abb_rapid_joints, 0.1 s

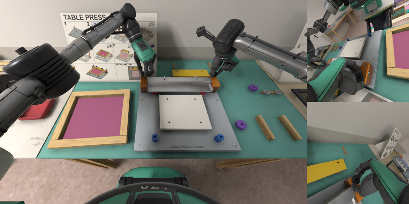R joints 79 53 -71 104 43 -102 97, 555 -285 90, 0 1 -100, 59 -80 -1, 23, tips 14 28 125, 24 66 125, 6 66 125, -10 43 56, -22 42 51. L joints 88 9 -69 41 104 -105 -102, 555 44 89, -1 1 -100, 74 68 0, 23, tips 16 -27 124, 24 -65 125, 5 -64 125, -10 -43 56, -22 -42 51. Torso joints 222. Base. Head 0 46. Camera 144 0 440, 57 0 -82, 0 -100 0
T_ROB_R: MoveAbsJ [79.1,53.0,-71.3,104.3,42.9,-101.7,96.8], vmax, fine, tool0;
T_ROB_R: g_MoveTo 22.9;
T_ROB_R: Set_thumb [14.0,27.9,124.5];
T_ROB_R: Set_index [24.3,65.6,125.4];
T_ROB_R: Set_middle [6.4,66.0,125.2];
T_ROB_R: Set_ring [-10.1,43.4,55.6];
T_ROB_R: Set_little [-22.0,42.0,51.0];
T_ROB_L: MoveAbsJ [87.6,8.7,-68.8,40.6,104.0,-104.5,-102.0], vmax, fine, tool0;
T_ROB_L: g_MoveTo 22.5;
T_ROB_L: Set_thumb [15.6,-27.3,124.4];
T_ROB_L: Set_index [24.2,-65.5,125.3];
T_ROB_L: Set_middle [5.3,-64.1,124.8];
T_ROB_L: Set_ring [-10.1,-43.4,55.6];
T_ROB_L: Set_little [-22.0,-41.9,50.8];
Set_torso [221.5];
Set_base [0.0,0.0,0.0];
Set_head [0.1,46.3];

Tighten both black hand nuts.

T_ROB_R: MoveAbsJ [78.4,56.6,-71.2,107.1,43.5,-94.4,88.4], vmax, fine, tool0;
T_ROB_R: g_MoveTo 24.5;
T_ROB_R: Set_thumb [14.1,26.4,124.5];
T_ROB_R: Set_index [24.3,67.1,125.5];
T_ROB_R: Set_middle [6.6,66.6,125.1];
T_ROB_R: Set_ring [-10.2,43.7,55.3];
T_ROB_R: Set_little [-21.4,41.2,51.2];
T_ROB_L: MoveAbsJ [85.9,14.2,-68.7,49.2,105.8,-97.9,-90.6], vmax, fine, tool0;
T_ROB_L: g_MoveTo 24.5;
T_ROB_L: Set_thumb [15.9,-27.0,124.4];
T_ROB_L: Set_index [24.0,-66.8,125.4];
T_ROB_L: Set_middle [5.3,-64.8,125.1];
T_ROB_L: Set_ring [-10.2,-43.7,55.3];
T_ROB_L: Set_little [-21.7,-41.9,50.9];
Set_torso [222.4];
Set_base [0.0,0.1,0.0];
